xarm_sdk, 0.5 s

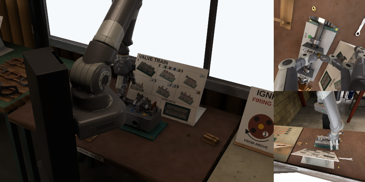R 364 377 159, -7 -8 -99, 68 73 -11, 6, tips 0 -17 158, 30 113 166, 0 12 160, -30 114 165. Base. Camera -316 -1042 1078, 41 76 -51, 88 -47 0
arm.set_servo_cartesian([364.3, 377.0, 158.7, -173.8, 0.0, 137.0])
arm.set_gripper_position(32)
arm.move_thumb(0.0, -17.2, 158.1)
arm.move_index(30.3, 113.5, 165.8)
arm.move_middle(0.0, 11.9, 160.1)
arm.move_ring(-30.3, 114.1, 165.5)
base.move(0.0, 0.0, 0.0)

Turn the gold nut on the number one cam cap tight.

arm.set_servo_cartesian([364.5, 374.6, 157.4, -174.0, 0.2, 76.9])
arm.set_gripper_position(0)
arm.move_thumb(0.0, -11.5, 155.1)
arm.move_index(30.3, 98.3, 175.3)
arm.move_middle(0.0, 2.8, 155.1)
arm.move_ring(-30.3, 99.6, 174.5)
